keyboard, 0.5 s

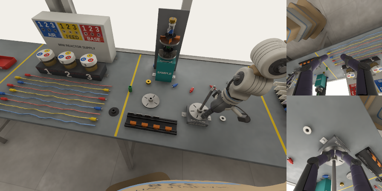R 263 499 291, -10 98 15, -84 0 -55, 0, tips 0 -6 146, 0 9 147. L -376 297 158, 14 97 22, -86 0 52, 33, tips 0 25 146, 0 -25 147. Base. Head -14 52. Camera 566, 0 79 61, 100 0 0

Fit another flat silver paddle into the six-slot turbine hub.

R> d13 w21 q45 L> d1
